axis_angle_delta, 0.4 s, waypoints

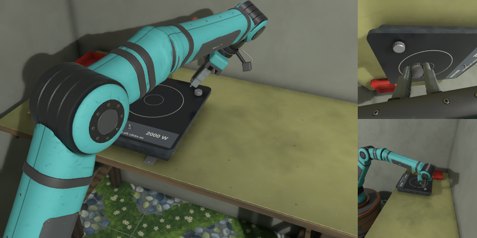R 839 221 130, -36 43 -83, -77 -64 0, 23. Base. Camera 175 -365 639, 57 56 -59, 71 -70 1

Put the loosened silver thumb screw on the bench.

position: 9.6 -5.0 -0.5; rotation: 0.40 0.19 -0.90 30.4; gripper: 0.0
base: 0.0 0.0 0.0
